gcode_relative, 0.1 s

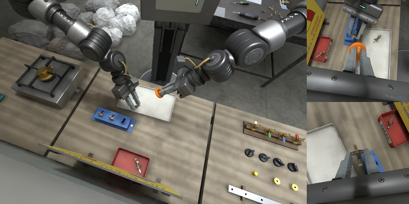R 560 -168 975, 44 40 -81, 86 -45 24, 28. L 543 -55 1085, 3 -69 -73, -93 24 -27, 10. Base. Camera 822 -107 1562, -43 3 -90, -5 100 5

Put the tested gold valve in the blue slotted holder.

T1 G91 G1 X5.5 Y-8.2 Z-5.1 A1.6 B-1.9 C-8.0 S0.0
T2 G91 G1 X0.0 Y0.0 Z0.0 A0.0 B0.0 C0.0 S0.0
